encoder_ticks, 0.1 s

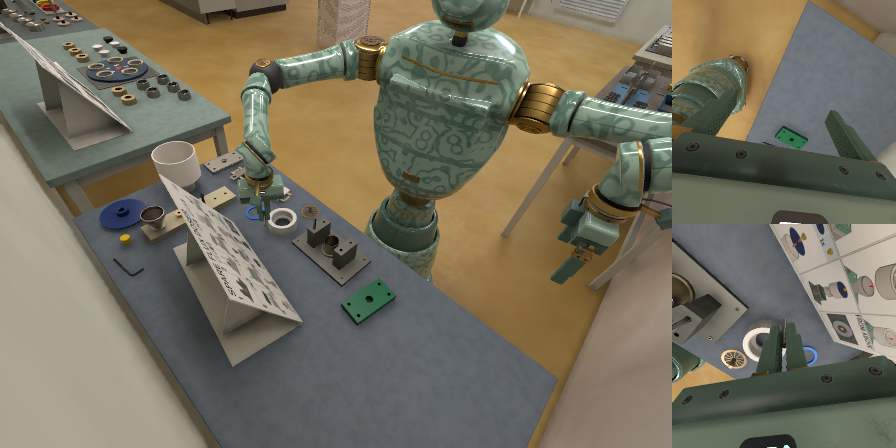R joints 90 45 -94 85 113 -95 22, 546 -278 134, 0 0 -100, 74 -67 0, 7. L joints 137 70 -118 107 -115 117 -94, 435 389 329, 0 1 -100, 100 0 0, 110. Torso joints 306. Base. Camera 1009 191 792, -61 -32 -73, -53 85 7
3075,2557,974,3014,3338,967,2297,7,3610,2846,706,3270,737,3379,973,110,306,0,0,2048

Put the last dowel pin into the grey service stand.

3097,2491,954,3049,3347,963,2399,0,3610,2846,706,3270,738,3379,973,110,306,0,0,2048
